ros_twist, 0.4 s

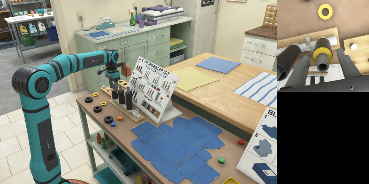R 679 17 114, 0 0 -100, 38 92 0, 55. Base. Camera -327 -784 793, 74 45 -49, 50 -87 -4

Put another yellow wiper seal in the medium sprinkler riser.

twist: {linear: {x: 0.001, y: 0.031, z: 0.110}, angular: {x: 0.00, y: 0.00, z: 0.00}}
gripper: {position: 0.055}
cmd_vel: {linear: {x: 0.000, y: 0.000}, angular: {z: 0.000}}
